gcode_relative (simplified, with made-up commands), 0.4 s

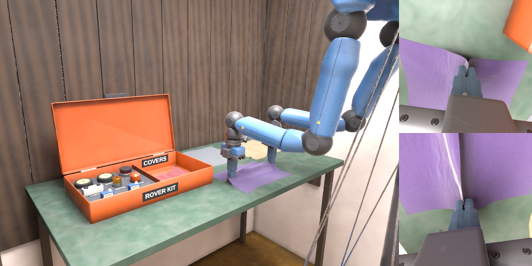R 442 27 41, 2 0 -100, 100 0 2, 2. L 440 295 41, 3 0 -100, 100 0 3, 2. Base. Camera -348 1118 492, 75 -62 -24, -63 -77 1

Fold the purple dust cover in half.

T1 G91 G1 X3.3 Y-0.7 Z55.5 A0.0 B-7.4 C0.0 S4.2
T2 G91 G1 X2.5 Y0.8 Z55.0 A-0.1 B-7.6 C0.0 S0.0
